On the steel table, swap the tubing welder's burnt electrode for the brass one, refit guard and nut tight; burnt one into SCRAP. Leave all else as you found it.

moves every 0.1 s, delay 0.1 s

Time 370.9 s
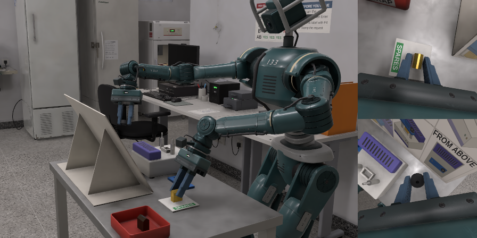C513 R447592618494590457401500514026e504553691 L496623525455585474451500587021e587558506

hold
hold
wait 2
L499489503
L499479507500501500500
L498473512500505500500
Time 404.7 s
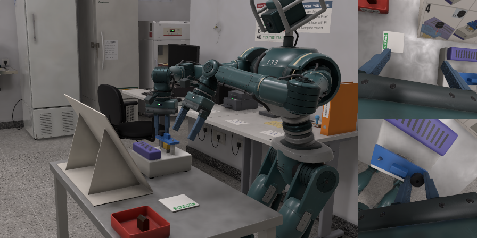C513 R482599610500600500405501530031e504550680 L500584551455588481461500592110e578546508

R501501500500446500500
R500500500500444500500
R500500500500443500500
R500500500501443500500
R500500500501443500500
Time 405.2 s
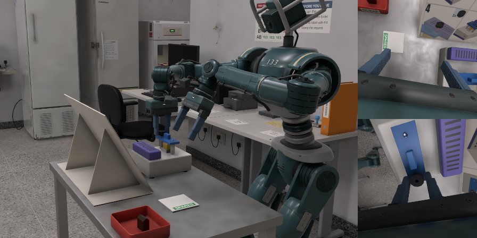C513 R482599610500600499419500442033e504549681 L500584551456588481461500592110e578546508

R500500500501447499486
R500500500500464499500
R500500500500487500500
R500500500500518500500
R500500500500543500500
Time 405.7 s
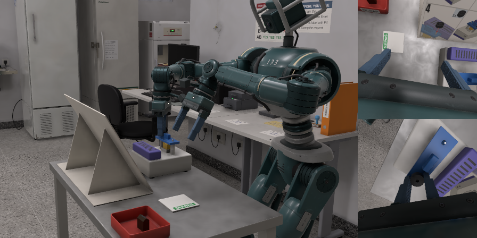C513 R482599610500600500475500403027e504548680 L500584551456588481461500592110e578546508

R500500500499555501492
R500500500499557501500
R500500500499557501500
R500500499499556501500e500506499
R500500499499556501500
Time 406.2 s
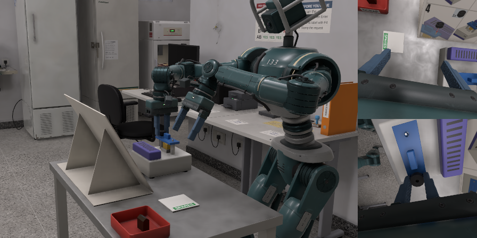C513 R482599610501600500409500459027e504549681 L500584550456588481461500592110e578546508

R500500499499553501500
R499500499500536501500
R499500499500514501510
R499500499500483501507
R499500500500457501500
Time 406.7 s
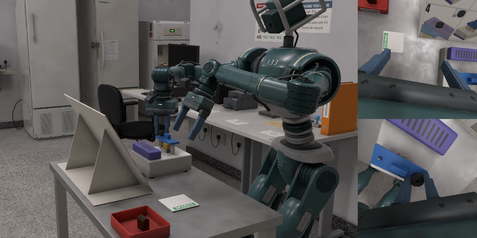C513 R482599610501600500405501530028e505550680 L500584551455588481461500592110e578546508

R500500500500445500500
R500500501500443500500
R500500500500443500500
R500500500500443500500
R500500500501443499500
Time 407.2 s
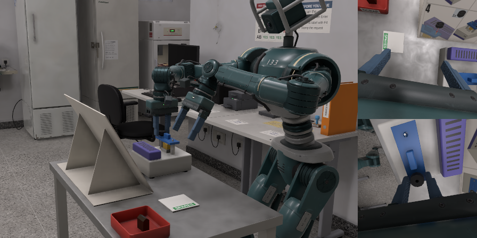C513 R482599610500600499419500442034e504549681 L500584550455588481461500592110e578546508

R500500500501447499486
R500500500500464500500
R500500500500487500500
R500500500500518500500
R500500500500543500500
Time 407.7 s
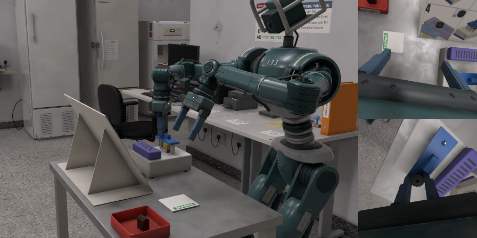C513 R482599610500600500478500402027e504548681 L500584551455588481461500592110e578546508

R500500500500555500492
R500500500500557501500
R500500500500557501500
R500500500499557501500
R500500499499557501500
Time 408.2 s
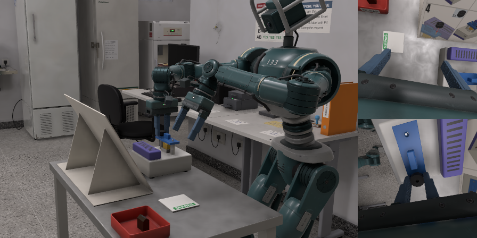C513 R482599610500600500409500459027e504549680 L500584550456588481461500592110e578546508

R500500499499553501500
R499500499500536501500
R499500499500517501500
hold
hold
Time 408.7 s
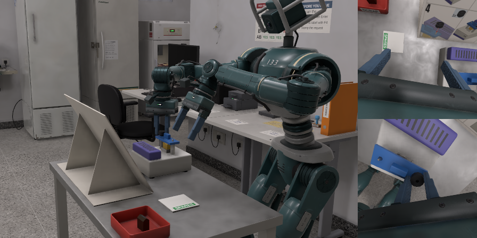C513 R482599610501600500405501532027e504550680 L500584551455588481461500592110e578546508

R500500500500500500500
hold
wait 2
R499500499500476501510
R499500499500453501507
R500500500500444500500
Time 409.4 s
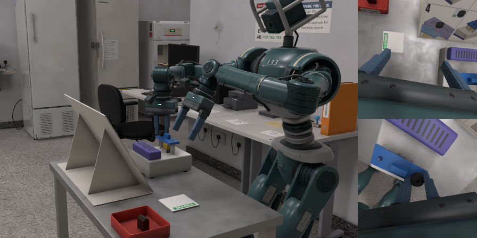C513 R482599610500600500401500511033e504549680 L500584551455588481461500592110e578546508

R500500500500444499500
R500500500500443499500
R500500500500443500500
R500500500500443500500
R500500501500447500486
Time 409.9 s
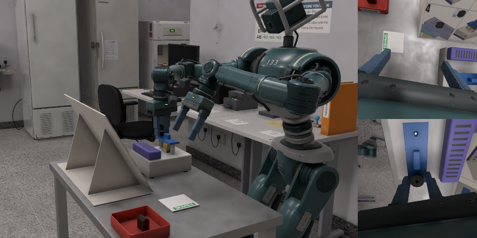C513 R482599610500600500441500420034e504548681 L500584550456588481461500592110e578546508

R500500500500465500500
R500500500500487500500
R500500500500517500500
R500500500500543500500
R500500500500555500492
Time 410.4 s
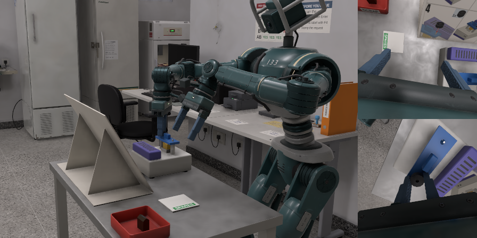C513 R482599610500600499468500405027e504548681 L500584550456588481461500592110e578546508

R500500500500557500500
R500500500500557500500
R500500500500557500500
R500500500500556501500
R499499499500553501500
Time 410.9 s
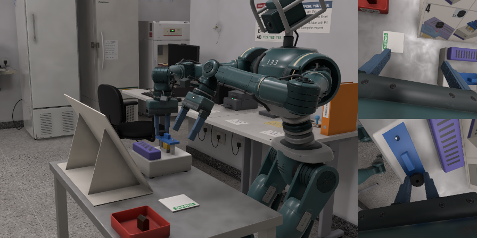C513 R482599610500600500402500478027e504549681 L500584551455588481461500592110e578546508

R499499499500536501500
R499499499499513501510
R499499500500482501507
R500500500500457500500
R500500500500446500500
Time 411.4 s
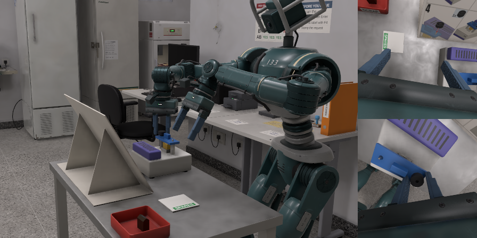C513 R482599610500600500402500519033e504549681 L500584550456588481461500592110e578546508

R500500500500444500500
R500500500501443500500
R500501500501443500500
R500500500500443499500
R500500501500447499486
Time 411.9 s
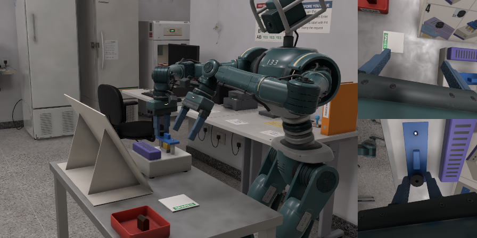C513 R482599610500600500441500420034e504548681 L500584550456588481461500592110e578546508

R500500501500464500500
R500500500500487500500
R500500500500518500500
R500500500500543500500
R500500500500555500492
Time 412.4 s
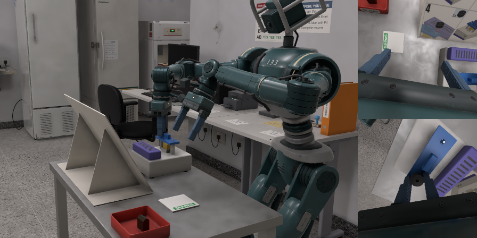C513 R482599610500600500468500405027e504548681 L500584550455588481461500592110e578546508

R500500500500557500500
R500500500500557501500
R500500499500556501500
R500500499500556501500
R500500499500553501500
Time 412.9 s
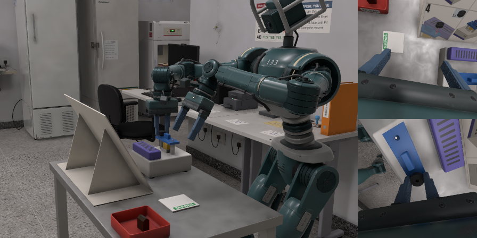C513 R482599610501600500402501478026e504548681 L500584551455588481461500592110e578546508

R499500499500537501500
R499500499500513501510
R499500499500482501507
R499500499500457500500
R500500500500446500500
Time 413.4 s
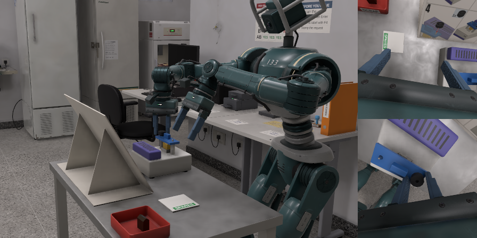C513 R482599610500600500401500511033e504548680 L500584550456588481461500592110e578546508

R500500501500443500500
R500500501500443500500
R500500500501443500500
R500500500501443500500
R500500500500447499486
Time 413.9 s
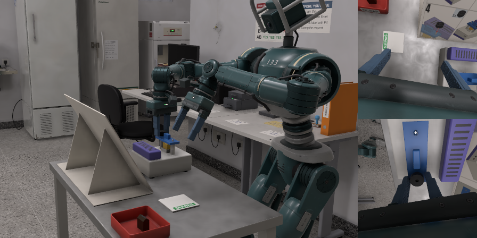C513 R482599610500600500433500426033e504548681 L500584551456588481461500592110e578546508

R500500500500465499500
R500500500500487500500
R500499500500518501500
R500499500500543500500
R500499500500555500492
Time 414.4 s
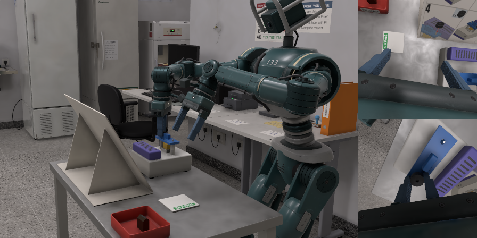C513 R482599610500600500468500405027e504547681 L500584550456588481461500592110e578546508

R500499500500556501500e500504499
R500499499500557501500
R500499499499557501500
R500499499499557501500
R500499499499553501500
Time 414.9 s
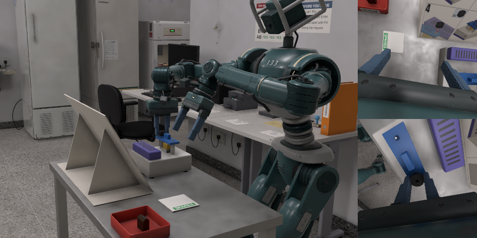C513 R482599610501600500402501479027e504549681 L500584551456588481461500592110e578546508

R499499499499536501500
R499499499500517501500
hold
hold
hold
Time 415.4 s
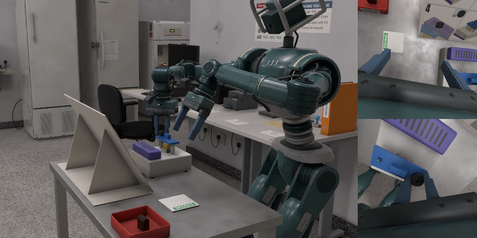C513 R482599610501600500406501533027e504550680 L500584551455588481461500592110e578546508

R499499499500477501510
R499499499500453501507
R500500500500443500500
R500501500500443500500
R500501501500443500500
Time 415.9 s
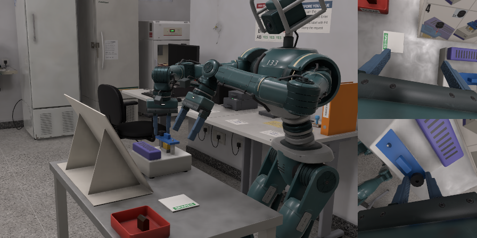C513 R482599610500600500402500480034e504549680 L500584550456588481461500592110e578546508

R500500501501443500500
R500500500501444499500
R500500500500447499486
R500500500500464500500
R500500500500487500500
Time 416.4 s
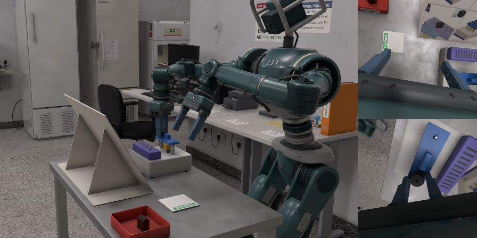C513 R482599610501600500473500404028e504548681 L500584550456588481461500592110e578546508

R500500500500518500500
R500500500500543500500
R500500500500555500492
R500500500500557500500
R500500500500556501500
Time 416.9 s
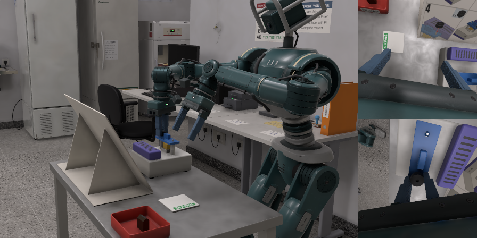C513 R482599610501600500426500433027e504548681 L500584551455588481461500592110e578546508

R500500499500556501500
R500500499499557501500
R500499499499554501500
R499499499499536501500
R499499499500513501510
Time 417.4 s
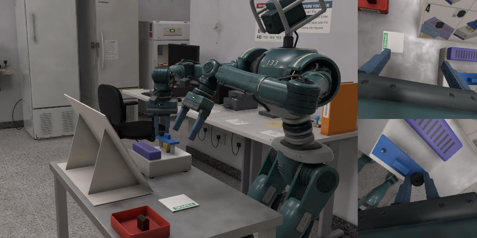C513 R482599610500600500403500525027e504549681 L500584551456588481461500592110e578546508

R499499499500482501507
R500500500500457500500
R500501501500446500500
R500500501500444500500
R500500500501443500500
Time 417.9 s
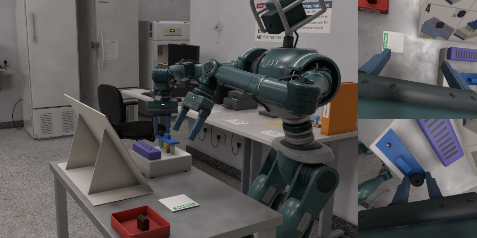C513 R482599610500600499405500470034e504548681 L500584551455588481461500592110e578546508

R500500500501443499500
R500500500500443499500
R500500500500447500486
R500500500500464500500
R500500499500487500500
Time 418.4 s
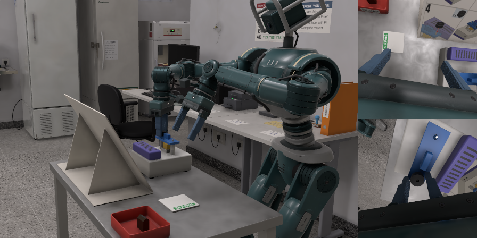C513 R482599610500600500466500406031e504548681 L500584551456588481461500592110e578546508

R500500500500518500500
R500500500500543500500
R500500500500555500492
R500500500500557500500
R500500500500557500500
